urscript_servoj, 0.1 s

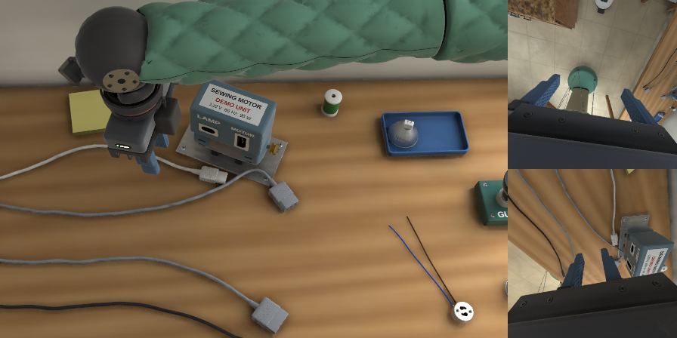R joints 139 93 -141 98 90 -95 23, 573 -769 171, -12 3 -99, -29 -96 0, 31. L joints 103 22 -66 102 109 -115 86, 641 -33 562, 0 0 -100, 0 -100 0, 110. Torso joints 719. Camera 524 -327 954, -9 -46 -88, -100 7 6
servoj([2.4335, 1.6253, -2.4551, 1.7069, 1.5681, -1.6608, 0.3979]) # right
rq_move(183) # right
servoj([1.7993, 0.3894, -1.1442, 1.7742, 1.9059, -2.0120, 1.5058]) # left
rq_move(0) # left
set_torso([0.719])

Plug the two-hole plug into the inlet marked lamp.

servoj([2.3453, 1.5988, -2.4872, 1.6266, 1.5897, -1.5618, 0.3485]) # right
servoj([1.7995, 0.3903, -1.1437, 1.7746, 1.9064, -2.0122, 1.5058]) # left
